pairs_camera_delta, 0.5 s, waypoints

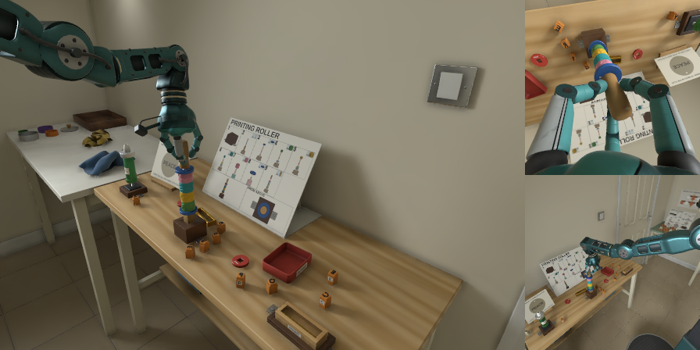R -212 -52 873, -2 73 69, -12 -68 72, 22, tips 0 -18 151, 18 10 152, -17 10 152. Base. Camera 1351, 2 -91 -41

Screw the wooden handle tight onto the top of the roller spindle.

position x=-1 y=-1 z=+2 rotation rx=+1.0 ry=+54.0 rz=+27.4 grip=-15 thumb thumb_x=+0 thumb_y=+7 thumb_z=-3 index index_x=-10 index_y=-6 index_z=-5 middle middle_x=+12 middle_y=-7 middle_z=-6 | base forward=+0 left=+0 turn_left=+0.0
